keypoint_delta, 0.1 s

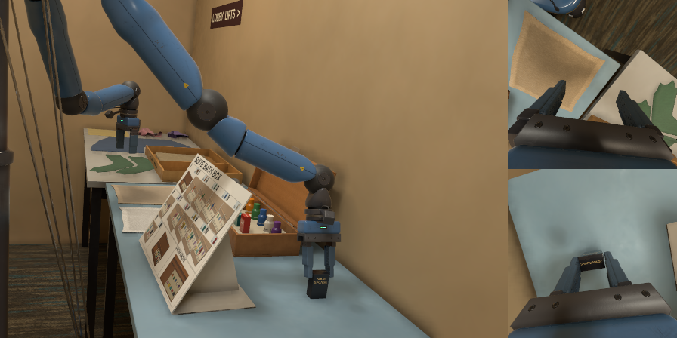R 210 462 1103, 9 95 -29, -96 0 -29, 45. L -459 362 1887, 0 100 0, -66 0 75, 94. Base. Camera 1344, 2 20 98, 99 -11 0

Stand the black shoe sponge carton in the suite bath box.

R500500500496501499505501501 L500500500 B500500500
